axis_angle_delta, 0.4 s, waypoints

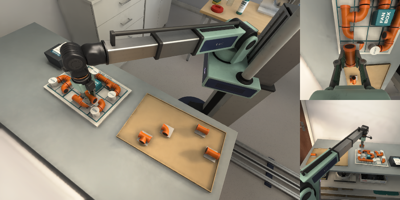R 665 517 130, 0 0 -100, -30 -96 0, 26. Base. Camera 361 837 711, 6 -56 -83, -96 -25 10

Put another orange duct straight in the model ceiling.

position: 15.1 -3.8 -3.0; rotation: -0.04 -0.02 -1.00 2.1; gripper: 1.8
base: 0.0 0.0 0.0
